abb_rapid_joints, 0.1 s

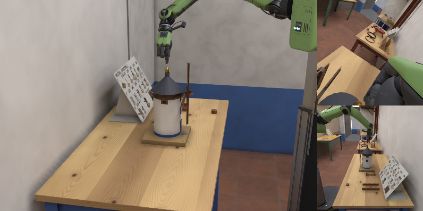R joints -44 116 77 47 82, 480 -460 1182, 3 8 -100, 68 73 7, 0, tips 22 44 80, 17 47 124, 6 43 74, -10 40 67. Torso joints 899. Base. Camera 1477 1161 1643, -48 -81 -34, -86 51 0
MoveAbsJ [-44.2,115.6,76.6,47.1,81.5], vmax, fine, tool0;
g_MoveTo 0.0;
Set_thumb [22.2,44.5,80.4];
Set_index [17.4,46.9,124.1];
Set_middle [6.4,43.3,74.2];
Set_ring [-10.2,40.1,66.6];
Set_torso [899.1];
Set_base [0.0,0.0,0.0];

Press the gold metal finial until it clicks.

MoveAbsJ [-44.3,115.5,76.7,47.0,81.4], vmax, fine, tool0;
Set_thumb [21.3,44.2,79.9];
Set_index [16.8,48.6,124.4];
Set_middle [6.6,43.6,74.9];
Set_ring [-9.7,40.0,67.0];
Set_torso [876.9];
Set_base [-0.1,0.0,0.0];
